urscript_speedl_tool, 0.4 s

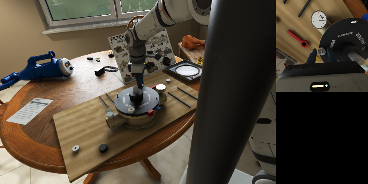R -27 404 635, 0 100 0, -16 0 -99, 37. Base. Camera 529, -6 57 82, 100 10 0

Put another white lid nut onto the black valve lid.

speedl(in_tool([-0.001, 0.000, -0.024, 0.00, 0.00, -0.16]), a=5)
rq_move(169)
set_base([0.000, 0.000, 0.000])
